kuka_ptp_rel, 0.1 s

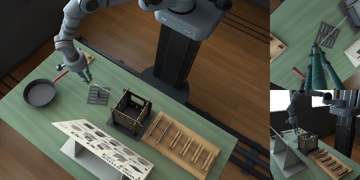R joints 36 -8 70 83 0 44 127, 525 -235 825, -10 20 -98, -5 98 20, 16. Torso joints 865. Base. Camera 970 341 1960, -42 -26 -87, -57 82 3

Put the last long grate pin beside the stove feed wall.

PTP_REL {A1 -2.13, A2 -0.02, A3 2.55, A4 -5.75, A5 -3.14, A6 6.64, A7 1.65}
GRIP(0.4)
